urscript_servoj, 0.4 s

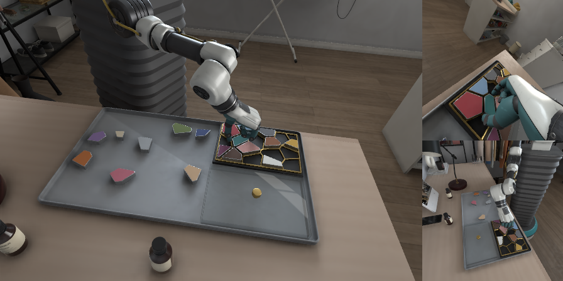R joints 30 1 61 27 -63 -48, 572 -172 36, 0 0 -100, 76 65 0, 33, tips 15 14 125, 15 79 126, 7 43 74, -10 40 66, -21 39 59. Torso joints 429. Base. Camera 787 -681 544, -38 61 -70, 82 57 5
servoj([0.5182, 0.0245, 1.0593, 0.4792, -1.1072, -0.8342])
rq_move(169)
set_thumb([0.015, 0.014, 0.125])
set_index([0.015, 0.079, 0.126])
set_middle([0.007, 0.043, 0.074])
set_ring([-0.010, 0.040, 0.066])
set_little([-0.021, 0.039, 0.059])
set_torso([0.429])
set_base([0.000, 0.000, 0.0000])

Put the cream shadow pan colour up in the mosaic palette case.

servoj([0.4621, 0.0416, 1.2119, 0.4779, -1.1958, -0.7904])
rq_move(188)
set_thumb([0.015, 0.019, 0.125])
set_index([0.015, 0.074, 0.126])
set_ring([-0.010, 0.040, 0.065])
set_base([0.000, 0.000, -0.0001])
